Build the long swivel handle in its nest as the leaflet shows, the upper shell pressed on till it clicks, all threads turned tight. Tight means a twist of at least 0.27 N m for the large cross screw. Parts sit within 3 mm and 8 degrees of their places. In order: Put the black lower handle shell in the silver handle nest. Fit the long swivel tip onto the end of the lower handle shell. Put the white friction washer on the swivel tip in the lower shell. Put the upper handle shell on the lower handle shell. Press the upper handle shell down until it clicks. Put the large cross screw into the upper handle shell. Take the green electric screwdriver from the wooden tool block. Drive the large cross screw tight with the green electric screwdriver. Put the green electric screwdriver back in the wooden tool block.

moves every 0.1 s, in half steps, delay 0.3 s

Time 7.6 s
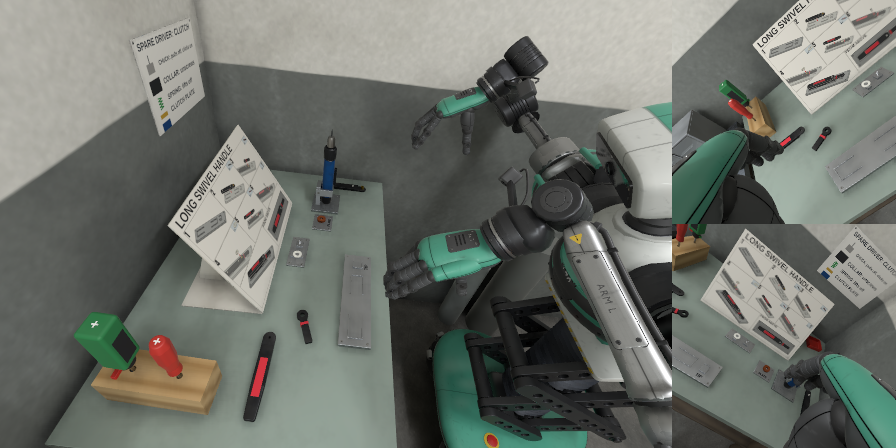C542 R569585414501600500401501512096t515488623i521606624m504606625r487607622l472604602e636576473 L546603327501600500599499489096t515512623i521394624m504394625r487393622l472396602e591586247

hold
B502503496
B508509487
B516518474
B524526461
B530533451
L496502498 B534538445
B536540441
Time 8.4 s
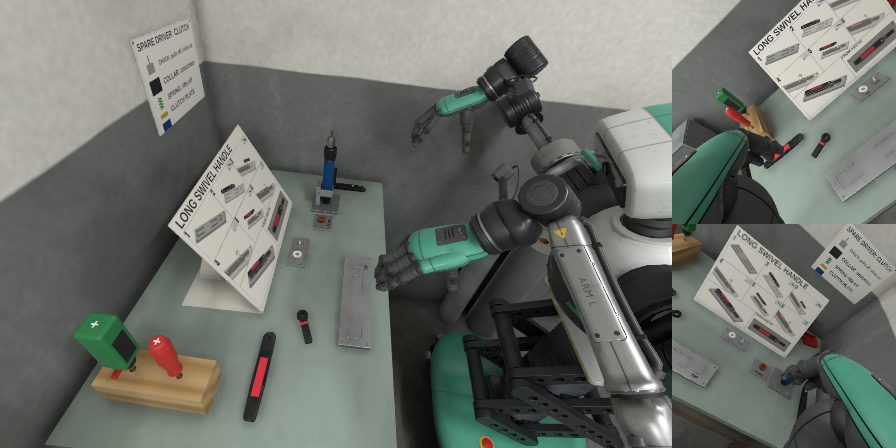C542 R568584415500600500402501519096t515488623i521606624m504606625r487607622l472604602e639576469 L538603331501600499598499482096t515512623i521394624m504394625r487393622l472396602e577586248

B537539440
B535537442
B531534448
B526529457
B519521469
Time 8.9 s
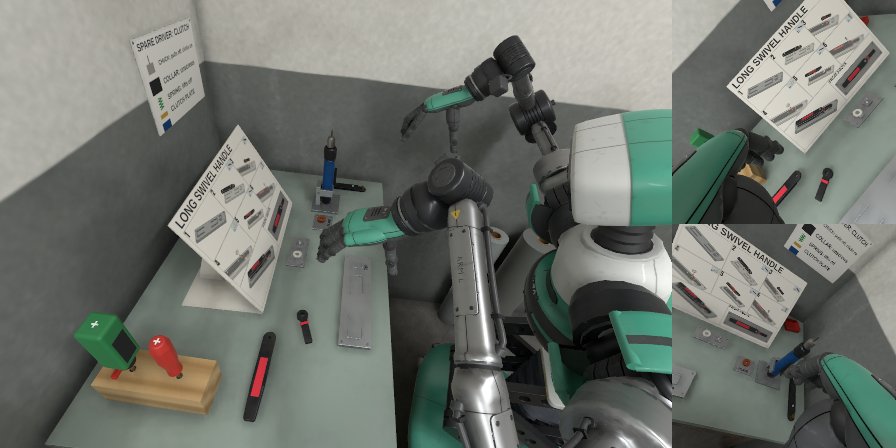C542 R562585419501600500408501539096t515488623i521606624m504606625r487607622l472604602e643576457 L515603343501600499592499461096t515512623i521394624m504394625r487393622l472396602e535586254

B511512482
hold
hold
hold
hold
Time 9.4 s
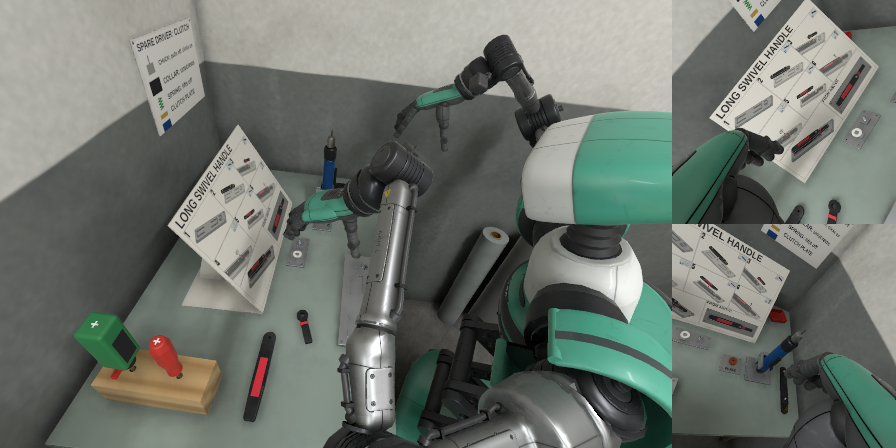C542 R559585422501600500412501548096t515488623i521606624m504606625r487607622l472604602e644576452 L504603350501600499588499452096t515512623i521394624m504394625r487393622l472396602e517586260

hold
hold
hold
hold
hold
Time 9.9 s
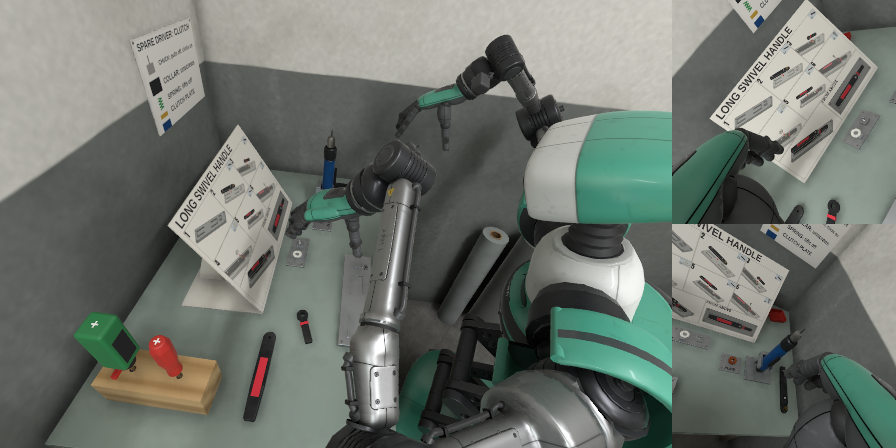C542 R560585422501600500412501548096t515488623i521606624m504606625r487607622l472604602e644576452 L505603350501600499588499452096t515512623i521394624m504394625r487393622l472396602e517586260

Ri498500500m500487500r500495501
Ri496500500m500461491r500472499l501485506
Ri495500500m501444468r501441477l505454502
Rm502456454r502443452l507438477
Ri498500500m502480462r504469449l505456453
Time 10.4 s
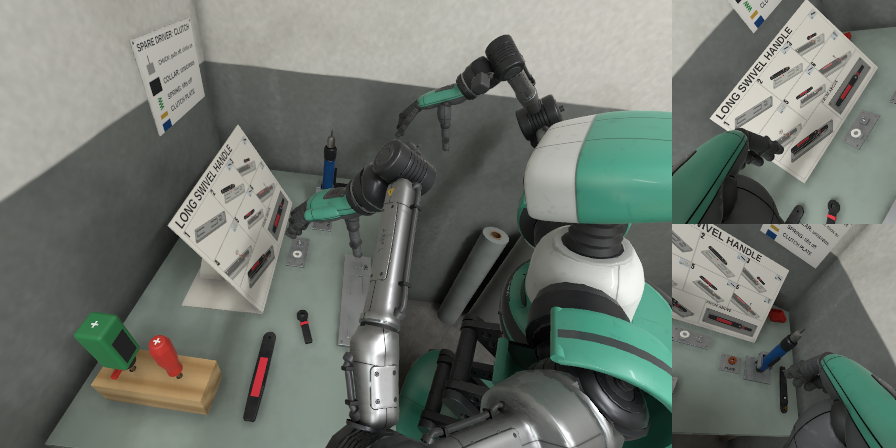C542 R560585422501600500412501548096t515488623i520606624m504597625r487602622l472604603e644576451 L505603350501600499588499452096t515512623i521394624m504394625r487393622l472396602e517586260

Rm501495481l502485461
Rl501500480
hold
R494498503t500504501i500496501m500500499l501500497
R479494512500504502500t500510502i500490502
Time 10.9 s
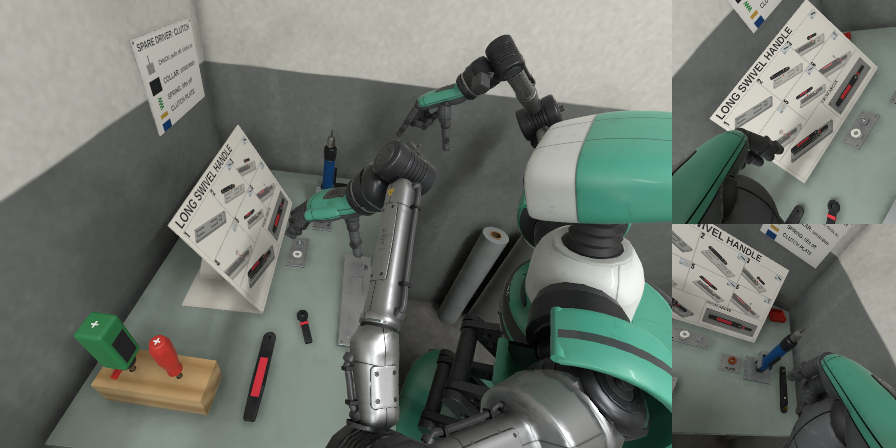C542 R560585422501600500412501548071t515488623i515605624m506544575r490540568l478539564e644576451 L505603350501600499588499452096t515512623i521394624m504394625r487393622l472396602e517586260

R458492522502510504500t500512501i500488501r500501499
R436494534501514506500t500512499i500487495
R423498545501518508500t500510495i500489491
R416500560501524512500t499510488i500489484e456492496
R414500576501530514500t501511484i501489487e460490494
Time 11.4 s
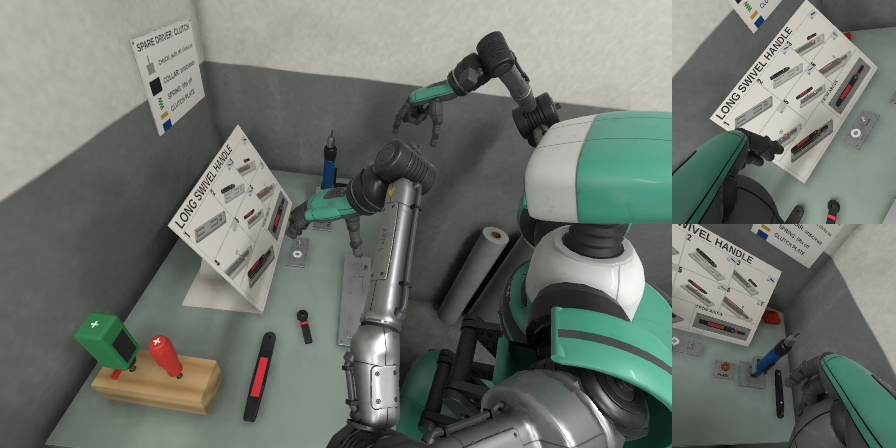C542 R553584425499600500415499552054t515499625i515593625m506543574r490540566l479539560e641575451 L505603350501600499588499452096t515512623i521394624m504394625r487393622l472396602e517586260

R423500589500532516500t501510487i501491492
R435510596500534518500t500505493i500497498
R445532595498534520500t500503498i500498500
R457558588498536520500i500499500
R475584574496538520500t501505499i501495498m500500499r500500499l500500499e507532511
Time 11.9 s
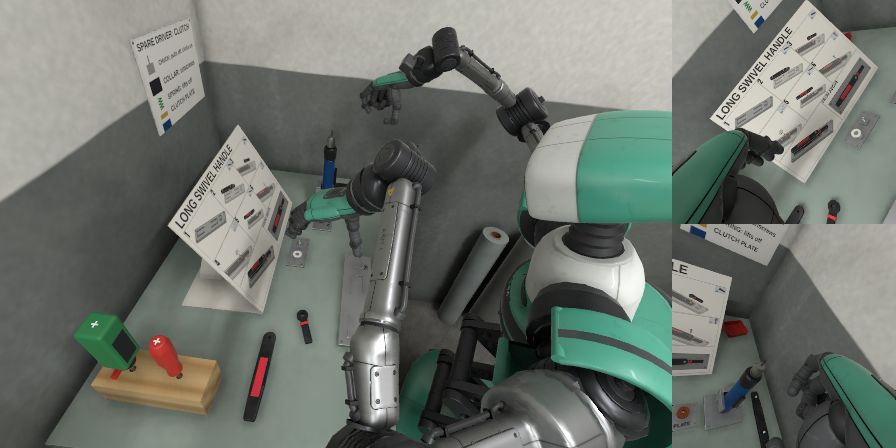C542 R531584444488599501431491571027t516517608i516574608m506543574r490540566l479539560e629573450 L505603350501600499588499452096t515512623i521394624m504394625r487393622l472396602e517586260

R491602557494536520500t500503500i500499500m500501500r500500501l500499500e517538514
R500612544494536520500t500504499i500496499m500500499r500500499l500500499e519540512
R502616538494536520500t500499500i500502501m500500501r500500501l500500501
R500616538492534519500t500499500
R500614538490532517500
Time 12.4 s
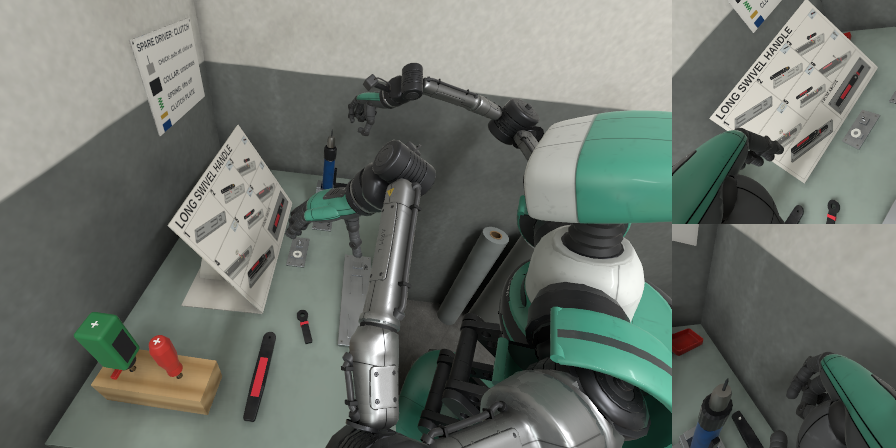C542 R523604464473596503460486590021t516521606i517571607m506544574r490540566l479539559e628581452 L505603350501600499588499452096t515512623i521394624m504394625r487393622l472396602e517586260

R502614538490530517500e502536504
R502614538490528517500e498532502
R503614536491526515500e492534501
R503608532491524513500e488536501
R501594528491518511500e488534501
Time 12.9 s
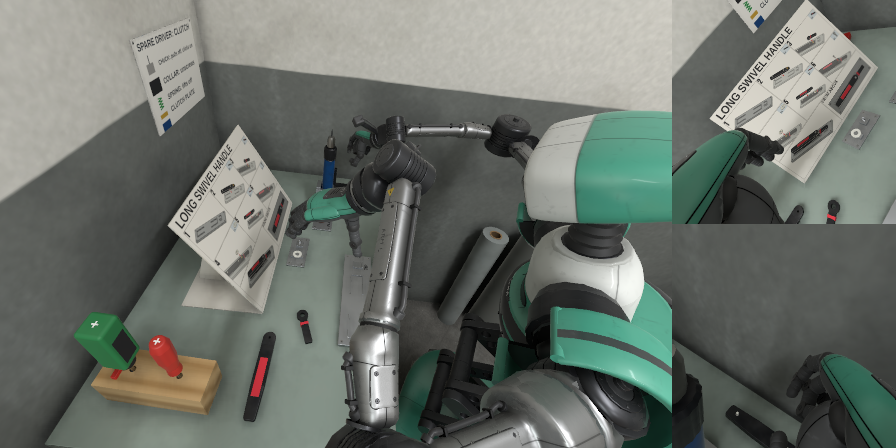C542 R522635475459591506491489599022t516521606i517573608m506544575r490540567l478539560e630592455 L505603351501600499588499452096t515512623i521394624m504394625r487393622l472396602e517586260

R500572520495512510500e488524499
R501554510498508504500
R502532502
R500516500
R500504500500500502500
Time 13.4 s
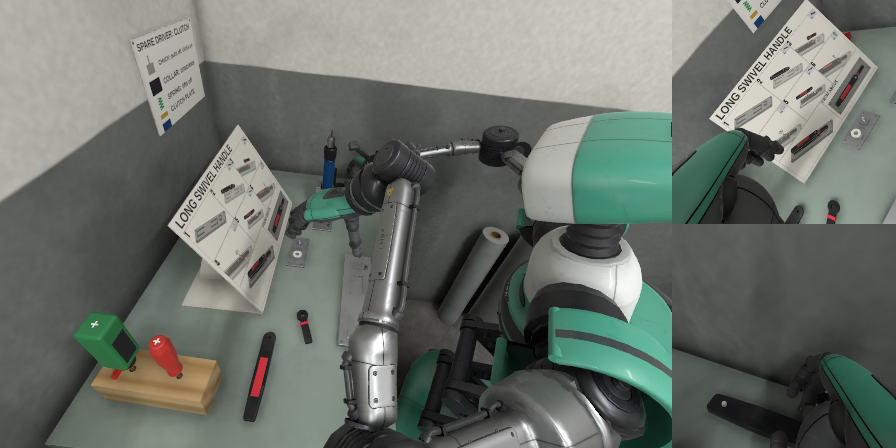C542 R522660482451587507509497600022t516521606i517573608m506544575r490540567l478539560e628600455 L505603351501600499588499452096t515512623i521394624m504394625r487393622l472396602e517586260

hold
hold
hold
R494502501
R488506501
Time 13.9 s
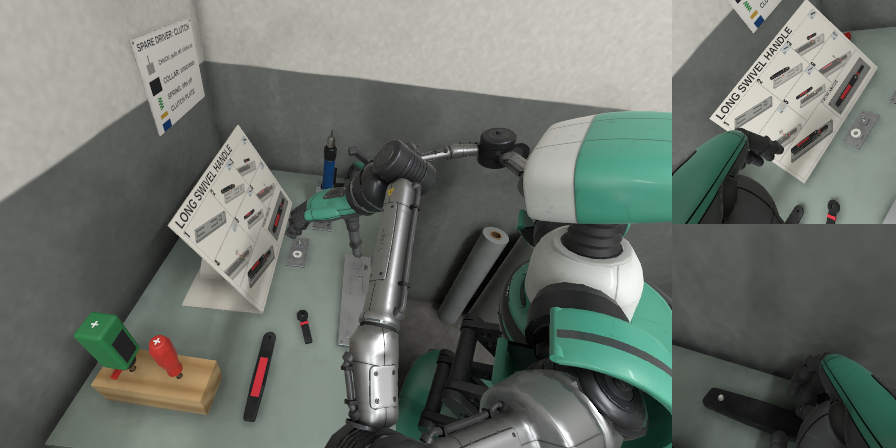C542 R523663482450586507510497599022t516521606i517573608m506544575r490540567l478539560e627602454 L505603351501600499588499452096t515512623i521394624m504394625r487393622l472396602e517586260

R486510501
R488510501
R494512501
R498516500
R500514500
R502514498
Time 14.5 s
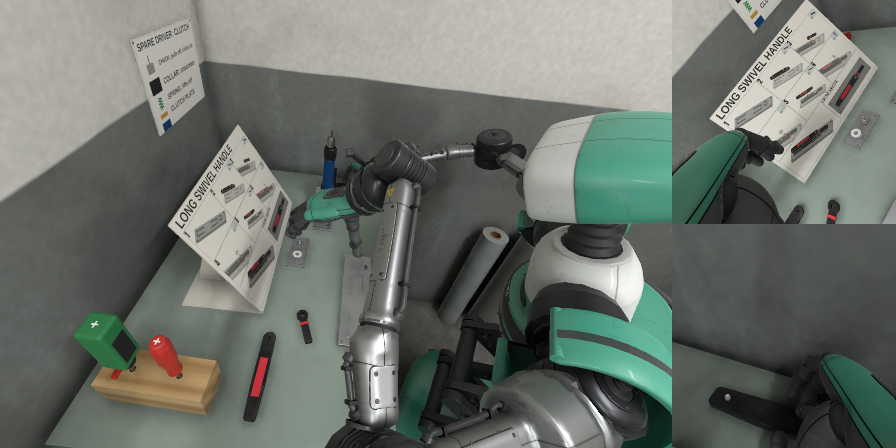C542 R520665483450587507510497599022t516521606i517573608m506544575r490540567l478539560e623603454 L505603350501600499588499452096t515512623i521394624m504394625r487393622l472396602e517586260

hold
hold
Rt501505500i500495500
R502510498
R504510498i501495500r500500501
R504508498t500502500i500495500
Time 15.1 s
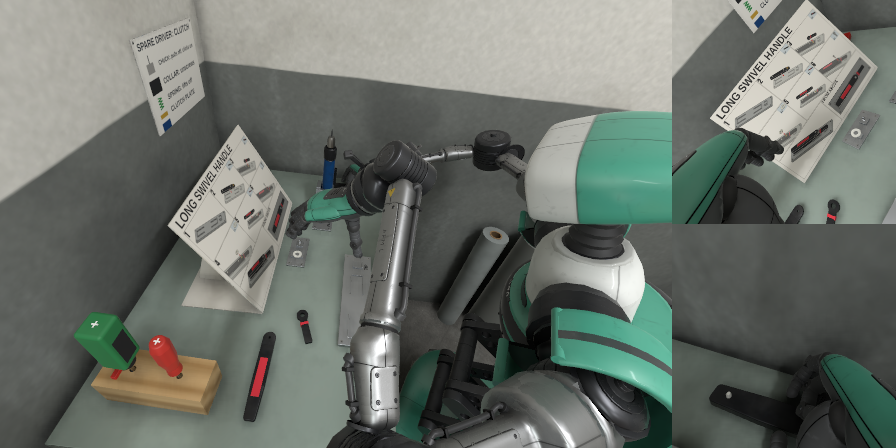C542 R520667483451587508510497599022t516521606i517573608m506544575r490541565l478539560e623604454 L505603350501600499588499452096t515512623i521394624m504394625r487393622l472396602e517586260

R504508498500500500500i500495500
Rt500502500i500495500
R502506500t500499500i500499500
Rt500503499i501496498m500500499r499500500l500500499
Rt501507497i502492496m500500497r500500497l501500497
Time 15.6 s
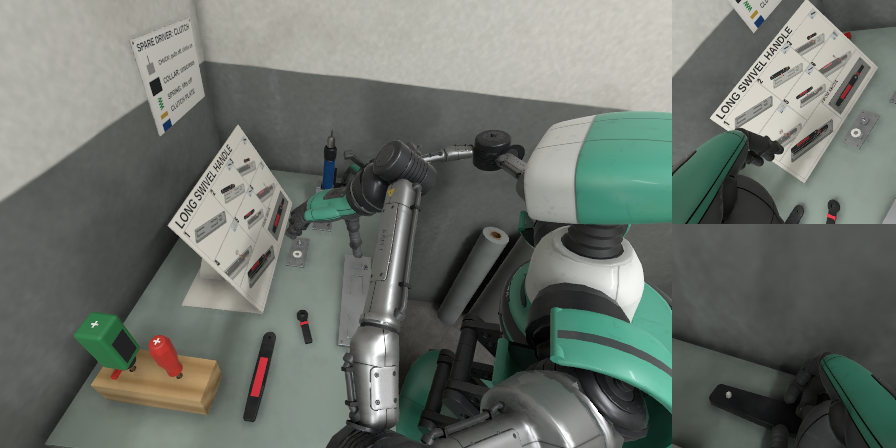C542 R520667482451587507509497600013t517526606i517565608m506544575r490541565l478539560e623604454 L505603350501600499588499452096t515512623i521394624m504394625r487393622l472396602e517586260

Rt501510496i502489494
Rm500500497r500500497l501501497
R502504500m500500497r500500497l501500497
Rm500500497l501500498
Rm500500497r500501497l500500498
hold
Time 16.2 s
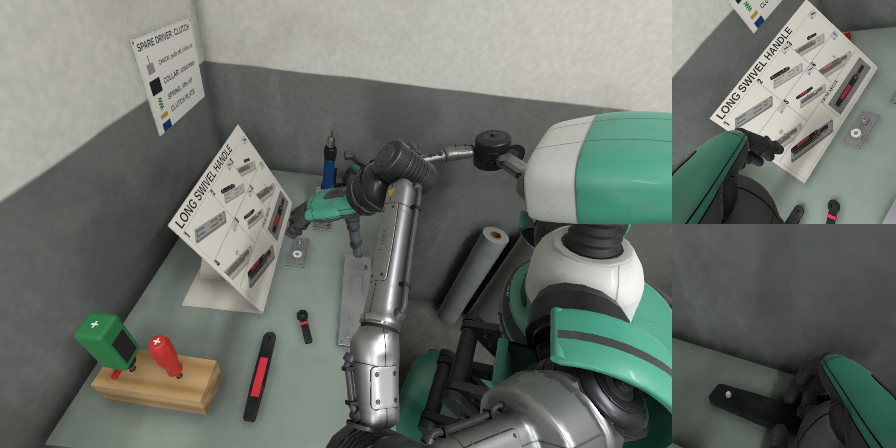C542 R520667482451587507509497600013t517527606i518565608m506544570r490541561l479540556e623604454 L505603350501600499588499452096t515512623i521394624m504394625r487393622l472396602e517586260

Rm500500497r500501497l500500498 Lm500501500
Li498500500m500515500r500508501l500501501
Rm500500497r499501498l500501498 Li496500500m500547485r500538496l502520507
Li495500500m501554465r502562471l505552498
Lm502539454r502551450l507561471
Rm500501498r500501500l500501499 Li498500500m502516466r503524453l505539452
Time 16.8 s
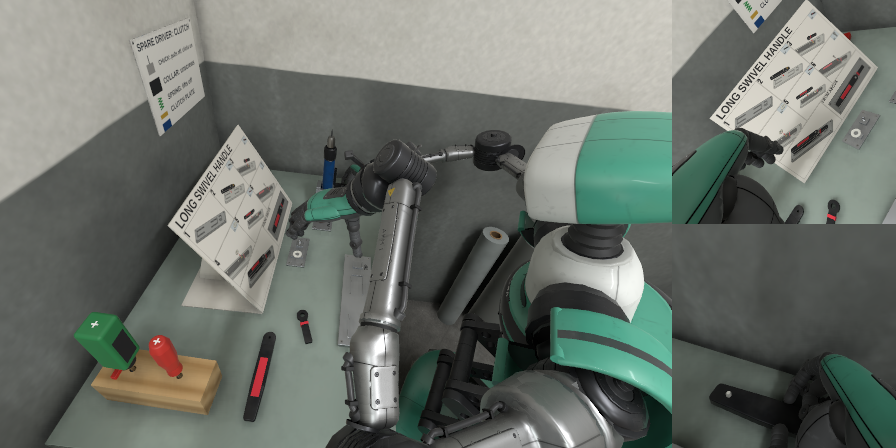C542 R520667482451587507509497600013t517527606i518565608m506544565r490542557l479540553e624604454 L505603350501600499588499452096t515512623i520394624m504405625r487400622l472397603e517586260

Lr501504475l502512465
Ll500499484
Lr500500498
R506494501 L498508500500498500500t500495501i500505501r500500499l500499497
R512478501500498500500 L494520497500494500500t500489502i500511502
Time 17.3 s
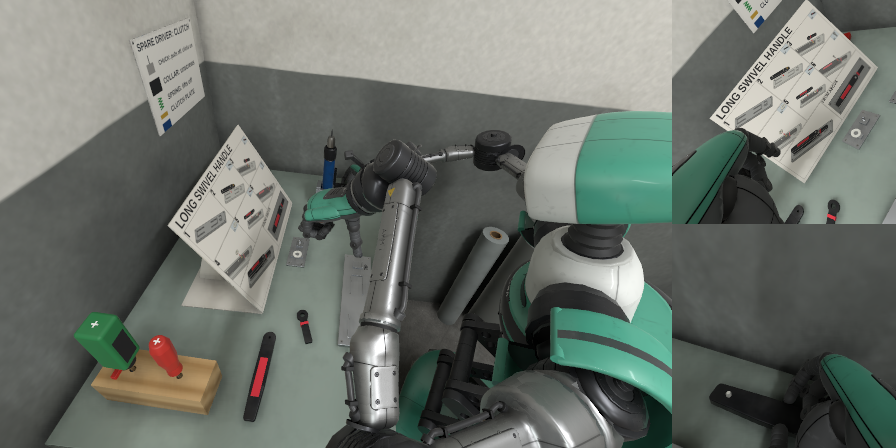C542 R520667482451587507509497600013t517527606i518565608m506545562r490543556l478541551e624604454 L505603350501600499588499452072t515512623i515395624m506457575r490460567l479462563e517586260

R534466501500492500500t500508496i502490495 L491540493500486500500t500488501i500512501
R568472504500486500500t499504497i501494497 L489560491500478500500t500489499i500513494
R593484495498480500500t499504498 L489584489500468500500t500490494i500511490
R601494473498476500500t499505497i501493497 L485600489500460500500t500489487i501511483e496530498
R586498442500472500500t499506497i501492496 L481610488500454500500t501489484i501510488e495530508
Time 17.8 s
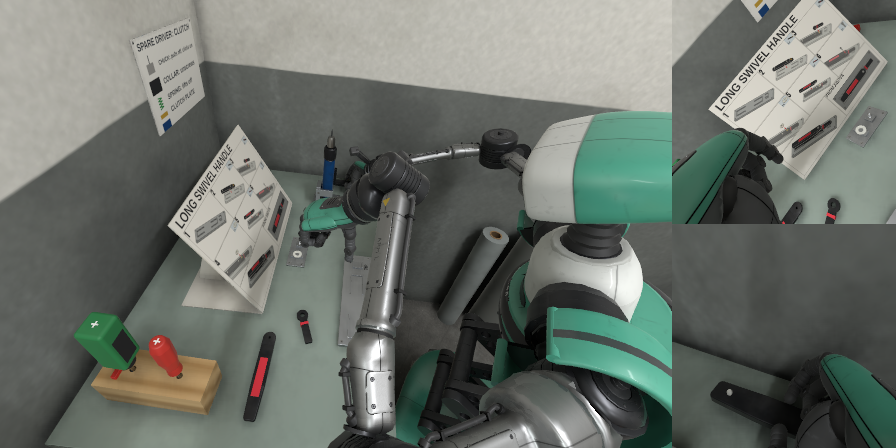C542 R525662483451587505505497600013t518527607i517565608m506545562r490543556l478541551e628602455 L504609350501600499591499459053t515500625i515408625m506457575r490460566l478461560e517588259

R555496409500468500500t500507497i502491496 L481612486500450502500t501491488i501510493e492534517
R527496386500466500500t500508496i502490495 L481612486500450502500t501489494i501509499e490536519
R511498379498466500500t500509496i502489495 L481612486500454500500t500491498i500505500
R506496378498464500500 L483602490500460500500t500496499i500503500
R503494380500462500500 L487586493500468502500
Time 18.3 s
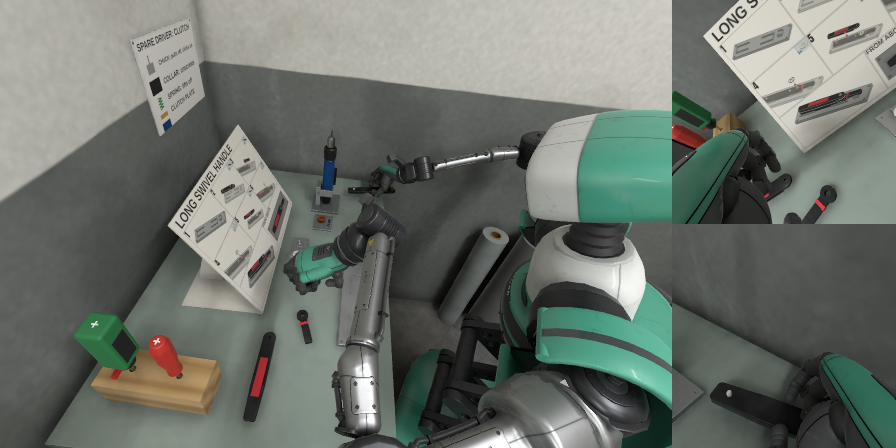C542 R546660465451587492478496597013t517527607i518565608m506545562r490543556l478541551e658601452 L499640346500600500600500502024t517481607i517428608m506457575r490460566l478461560e515598261

R506496378500460498500t500509495 L493570493500478502500
R506496378498460498500 L496552496500488500500t500499500
R495494385498460500500 L500532498t500498500i501504499m500500499r500500499l501500499
R478494395500460500500e461496512 L500512500t500500501i500501500l501500500
R467494398500460500500e444494517 Lt500498499i500502499
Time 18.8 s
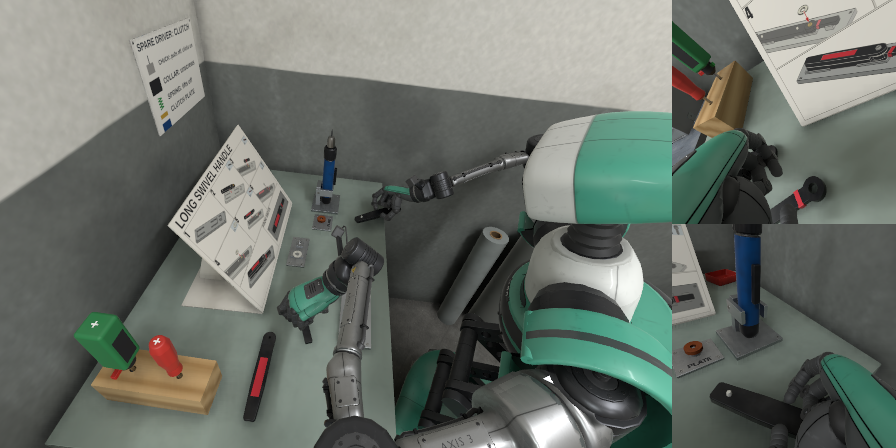C542 R548659432457587476446497584013t517527607i517565608m506545562r490543556l478541551e661602452 L496662344500600500596500527018t517477606i517431608m506457575r490460566l478461560e514607266

R466494396500460500500e434496516 Lt500499500i499498500
R470498389498460500500e425500511
R473494381498462500500e415498508
R480494376500464500500e405500503
R486494370500464500500e400502495
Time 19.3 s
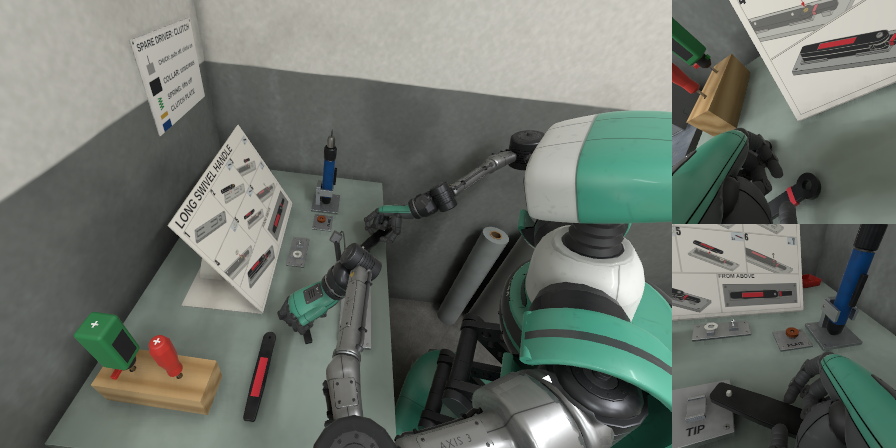C542 R542658406467587463422497562013t517527607i517565608m506545562r490543556l478541551e650601454 L496663344500600500596500528015t517474606i517432607m506457574r490460566l479461559e514608266

R495492365500466500500e397504486
R503492366500468500500e396504478
R499496387500470500500e410504475
R483496426498472502500e436498478
R459498464498476502500
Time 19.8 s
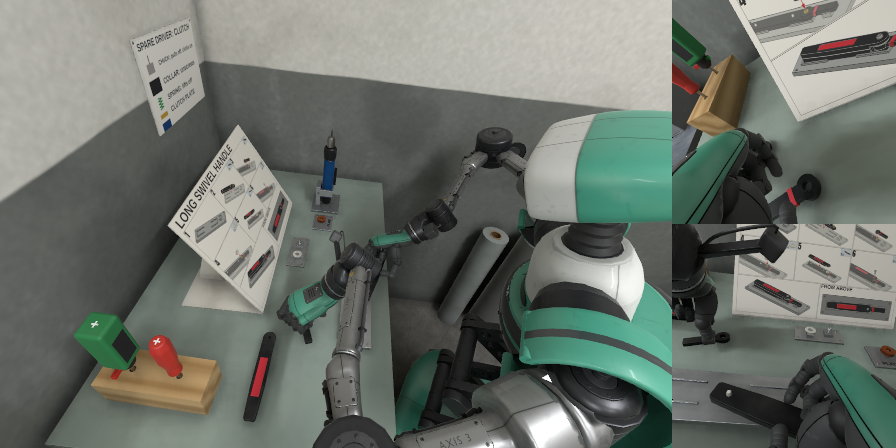C542 R539656371482587454406497533013t517527607i517565608m506545562r490543556l478541551e624601454 L496663344500600500596500528015t517474606i517431607m506457574r490460566l479461559e514608266

R437506488500480500500
R438512496500486500500
R462522500
R486520503
R498510504500500502500t500508496i502490496
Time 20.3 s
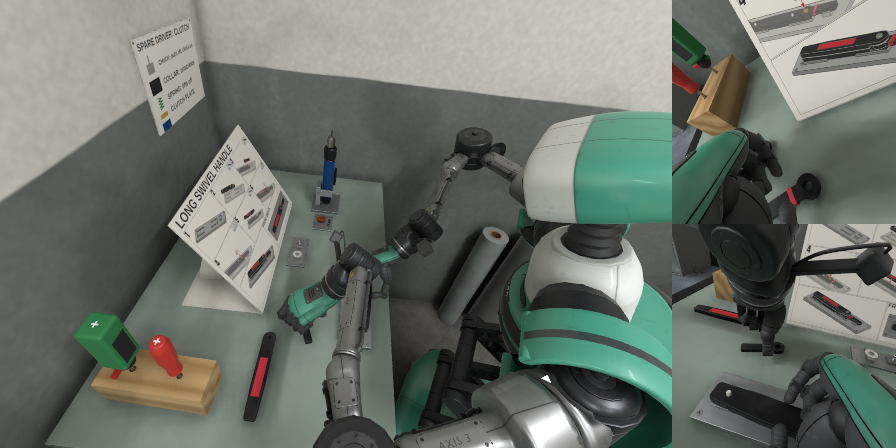C542 R529657356493587451401498510013t517527607i517565608m506545562r490543556l478541551e604601447 L496663344500600500596500528015t517474606i517431607m506457574r490460566l479461559e514608266

Rt499504497i501494497
Rt499503498i501495498
hold
R502500498
R504502496500498500500
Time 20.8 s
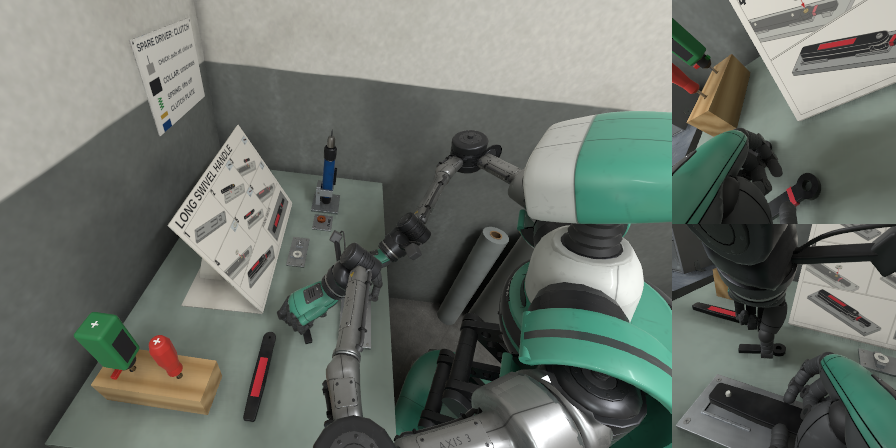C542 R527660356493587451400497509013t517527607i518566608m506545562r490543556l478541551e603602446 L496663344500600500596500527015t517474606i517431607m506457574r490460566l479461559e514608266

R504504496
R502506498
R502506498
hold
hold
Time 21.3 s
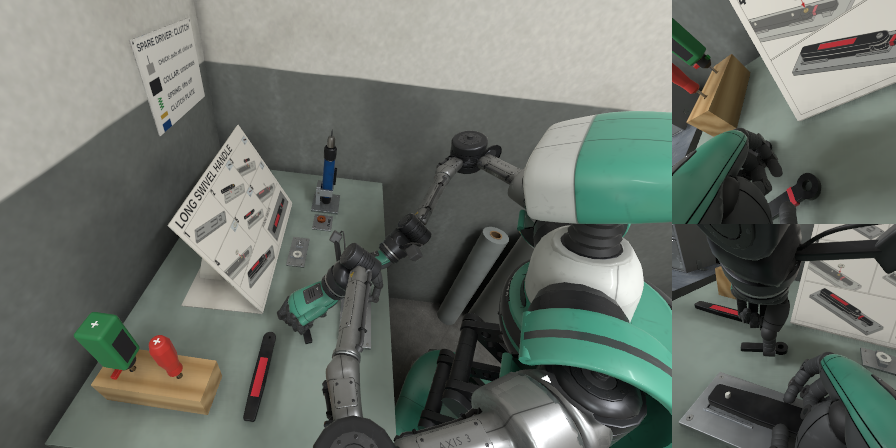C542 R527661356493587451400497508013t517527607i518566608m506545562r490543556l478541551e603603446 L496663344500600500596500528015t517474606i517431607m506457574r490460566l479461559e514608266

R500498500
hold
hold
R500498500500504500500
hold
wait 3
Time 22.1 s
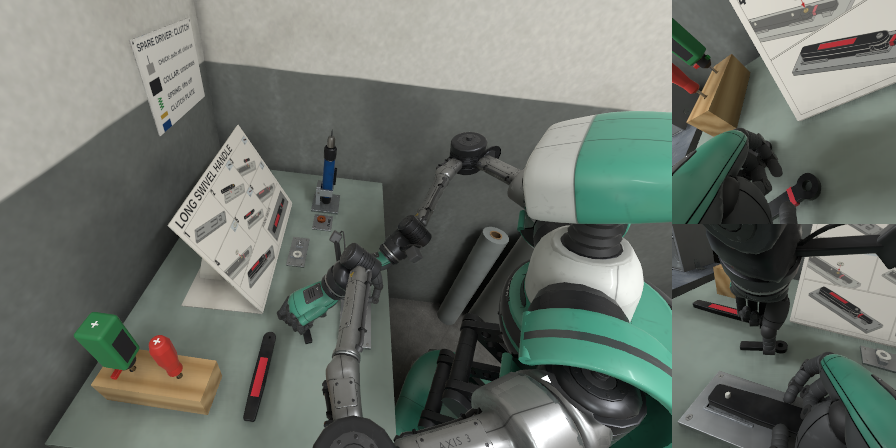C542 R527662356492587451401497510013t517527607i518566608m506545562r490543556l478541551e603604446 L496663344500600500596500528015t517474606i517431607m506457574r490460566l479461559e514608266

R500500502498502500500
R500502502
R500504502500500500500
hold
R500502500
hold
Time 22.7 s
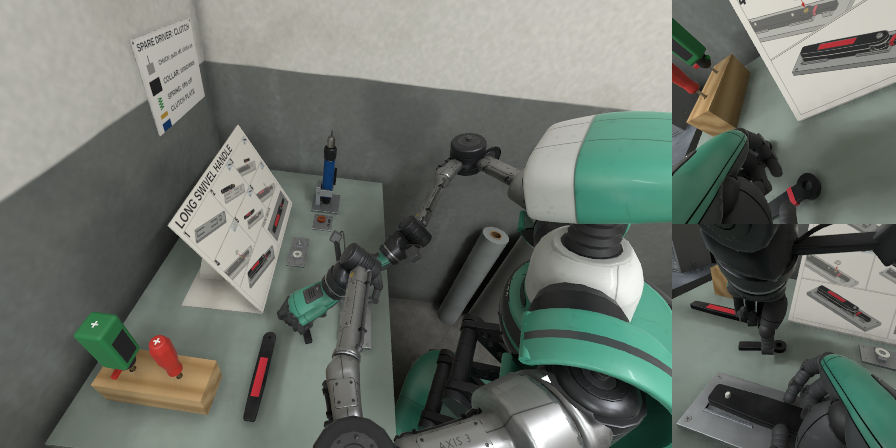C542 R527662356492586450401497511013t517527607i518566608m506545562r490543556l478541551e603604446 L496663344500600500596500527015t517474606i517431607m506457574r490460566l479461559e514608266

R500502498
R500504498
R500506500e498498498
R500506500t501504497e498498498
Rt500503498
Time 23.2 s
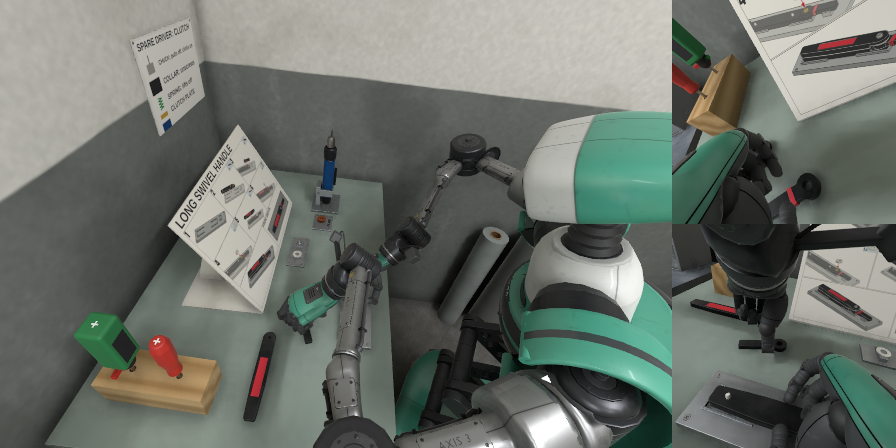C542 R527663356492586450401497511013t517527607i518566608m506545562r490543556l478541551e603605446 L496663344500600500596500528015t517474606i517431607m506457574r490460566l479461559e514608266

Rt500503498
Rt500504498i500493498
Rt500505497i500492497
R500500500t500506497i501492497
hold
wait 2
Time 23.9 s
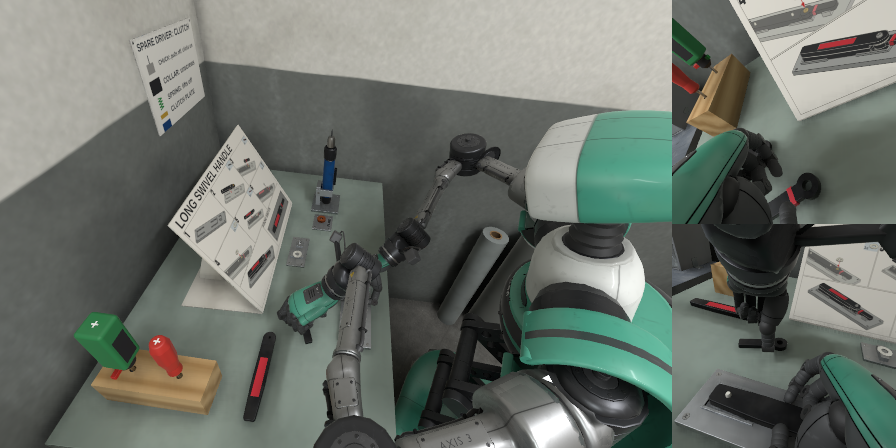C542 R527663356492586450401497511013t517527606i517566608m506545562r490543556l478541551e603605446 L496663344500600500596500527015t517474606i517431607m506457574r490460566l479461559e514608266

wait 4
Rt500504498i501494498 L502510498500498500500
R502502500t500501499i500498499 L502518496
Rt500499500i500501500 L502522496
Rt500498500i500502500 L500518498
R500492500t500497500i500502500 L500514500
R500480500t499497500i499503500 L500510500
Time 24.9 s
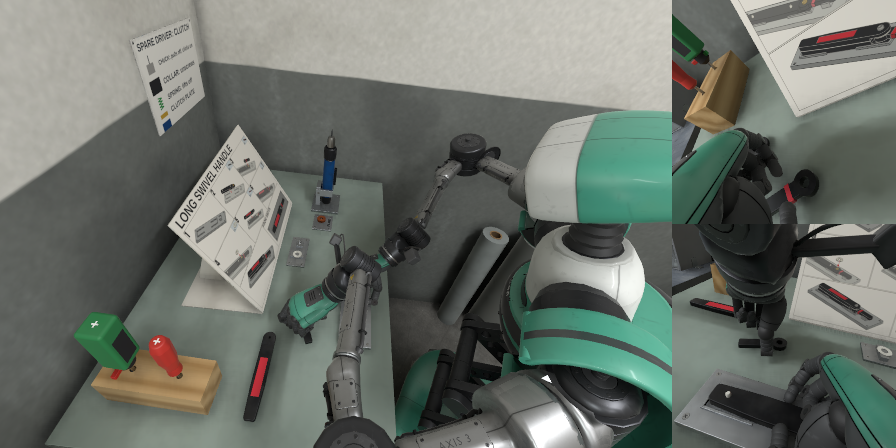C542 R527664356492586450401497511013t517527606i518566608m506545562r490543556l478541551e603605446 L497666343500600500596500528015t517474606i517431607m506457574r490460566l479461559e514609266

R500466500t499495500i499505500m500499503r500499502l500499501 L500506500
R500460500t499497500m500499507r500498504l501497503
R500470500i500502499m500498507r500499503l501498505
Rm500500506r500499506
Rm500500505
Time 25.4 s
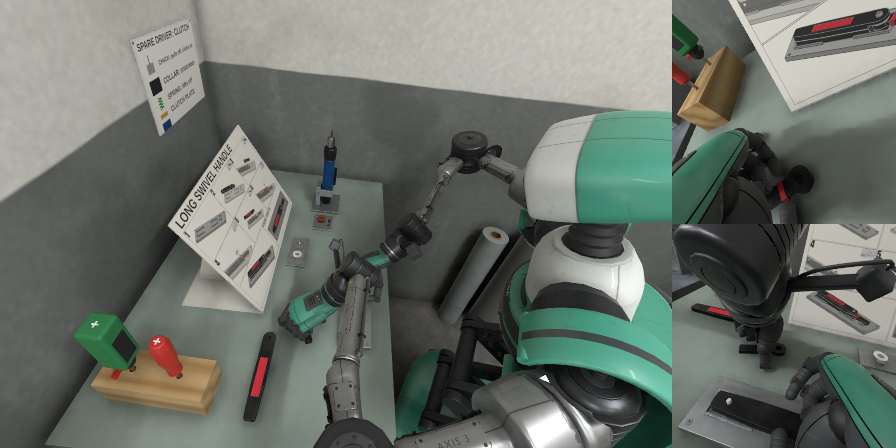C542 R527658356492586450401497511021t516521606i517572608m506544566r490542558l478540552e603601447 L496669343500600500596500528015t517474606i517431607m506457574r490460566l479461559e515610266

Rr500499505l500500502
Rm500500502r500500502
Rr500500502l501500502 L500502500
L500506500
Rl500500502 Li500500501
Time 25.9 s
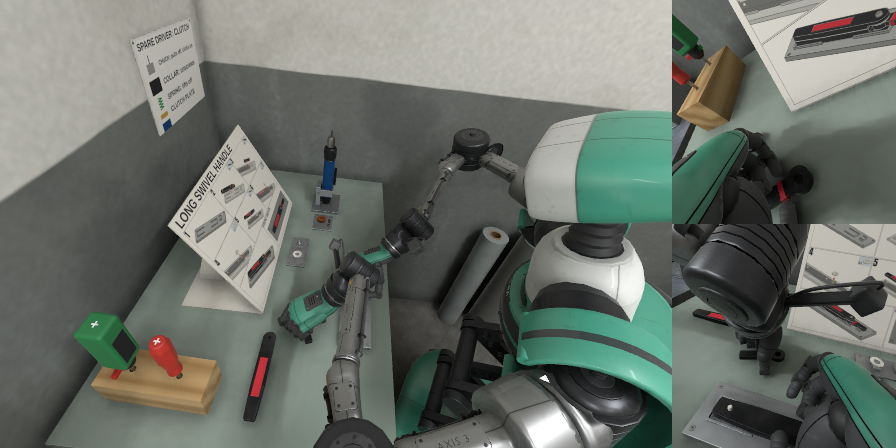C542 R527656356492586450401497511021t516521606i517572607m506543573r490540565l478539557e603601447 L496669343500600500596500528015t517474606i517431607m506457574r490460566l479461559e515610266

Rl500500501 L500498500
Rm500500501 Lt501501500
hold
hold
hold
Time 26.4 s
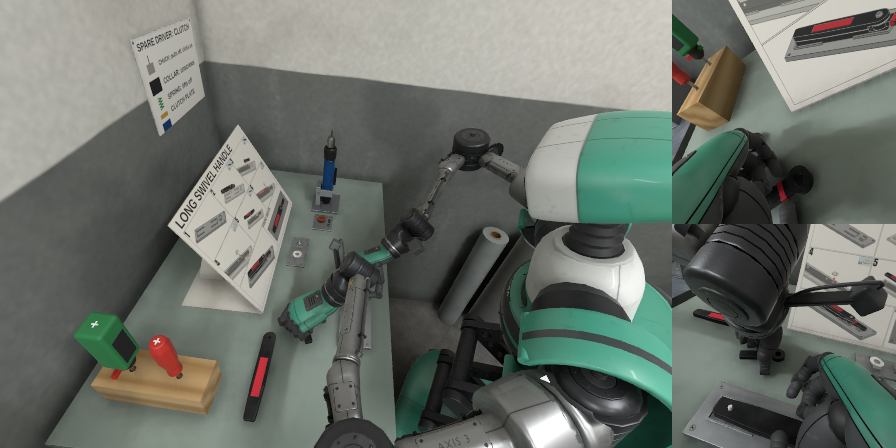C542 R527657356492586450401497511021t516521606i517572607m506543574r490540566l479539559e603601447 L496669343500600500596500528015t517475606i517432608m506457574r490460566l479461559e515610266

hold
Lt500495500i500505500
hold
Li501505500
L502500498t500498500i501505500m500500501
Li501505500
Lt500498500i500505500
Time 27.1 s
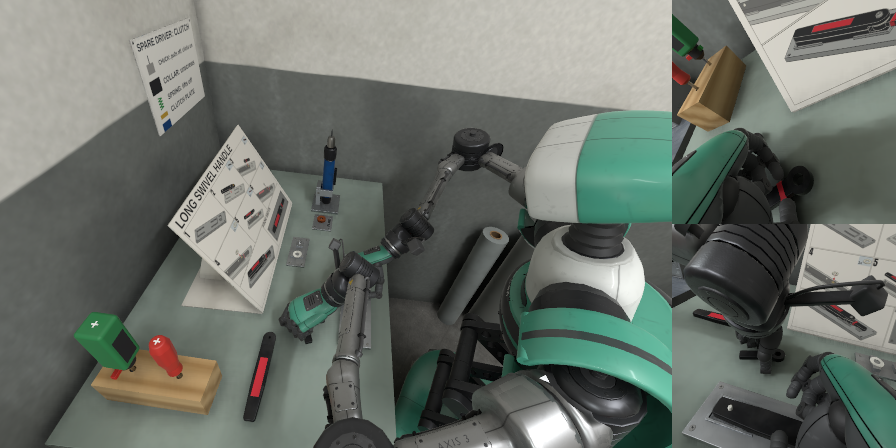C542 R527656356492586450401497511021t516521606i517572607m506543575r490540566l479539559e603601447 L496669343500600500596500528010t517471606i518436608m506457574r490460566l479461559e515610266

L500500500t500499500i499500500
Lt500498499i500502499m500500499l500500499
Lt501495497i501505497m500500497r500500497l500500498
Lt501494497i502507496l500500497
Lm500500497r500500497
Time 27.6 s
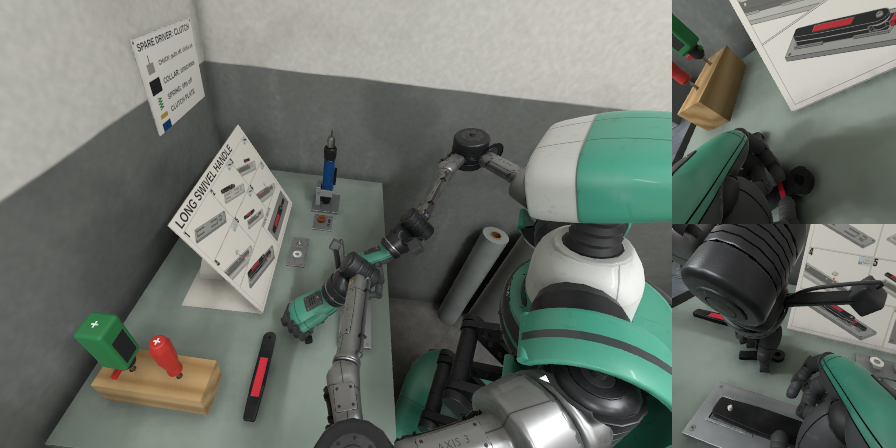C542 R527656356492586450401497511021t516521606i517572607m506543575r490540566l479539559e603601447 L496669343500600500596500528006t517469607i518440608m506457575r490460566l479461559e515610266

Lt500493497i501509496m500500497r500500497l501499498
Lm500500497r500500497l501499498
Lm500500497r500500497l500499498
hold
R499494506 L502492502500506500500m500500497r500499497l500500498
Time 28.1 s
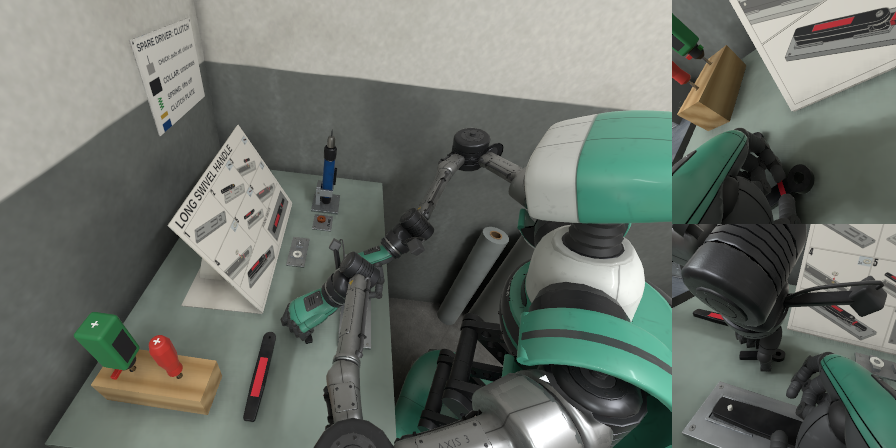C542 R527656356492586450401497511021t516521606i517572607m506543575r490540566l479539559e603601447 L496669343500600500596500528005t518468606i518440608m507457570r490460561l479460556e515610266

R496486518 L504474504500518502500
R494480538 L509462511500536502500m500500497l500499498
R492484562 L522466522500558500500
R488488581 L529476531500574500500m500499498r499499499l500499499
R485490599e554476519 L529486535500582500500e514482461
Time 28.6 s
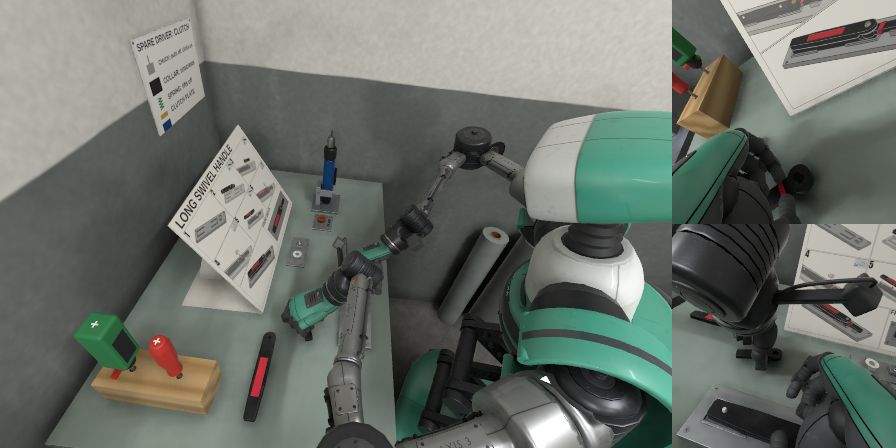C542 R526654360492586450401497511021t516521606i517572607m506543575r490540566l479539559e606599448 L497665344500600500599500515005t518468606i518440608m507457565r490460557l479459552e515608263

R482488609e555474517 L527490533500582500500e514482461
R481488613 L527492531502582500500m500499499r500498499l500500499e515488465
R481490611 L527494529502582500500e515494469
R481490611 L525492529502582500500e510490479
R484492603 L523492528500582500500
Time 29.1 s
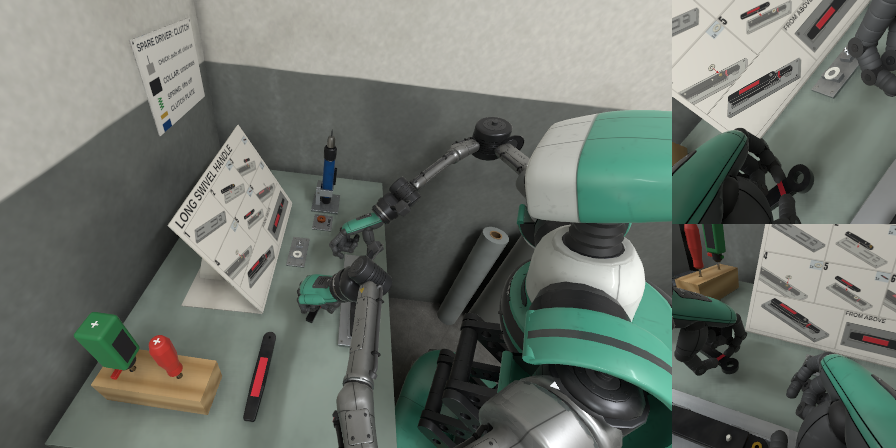C542 R522651386492586450401497511021t516521606i517572607m506543575r490540566l479539559e620593453 L505661353500600500584500445005t518468606i518440608m507455563r490458556l478458551e518604254

R488492589 L521494528500582500500
R489492571 L521492528502582500500
R493494552 L524492526502580500500
R495496532 L523492528500580500500
R499498514 L521494528500582500500
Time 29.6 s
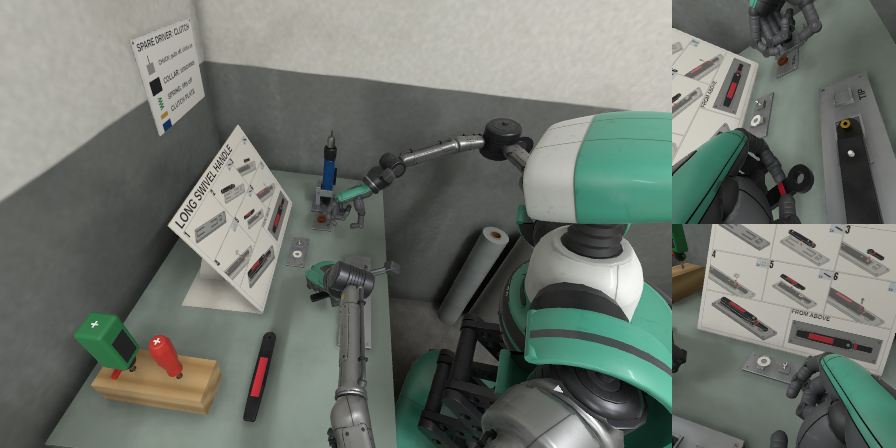C542 R518649410492586450401497511021t516521606i517572607m506543575r490540566l479539559e626595454 L510659360499600500530500405005t518468606i518440608m507455562r490457556l478458551e519603252

L523494528500582500500
L524492526500582500500e480508566
R500500500 L525492529500582500500e481506577
R500500500 L525492531500582502500e484508587
L527494531500582502500e489510593
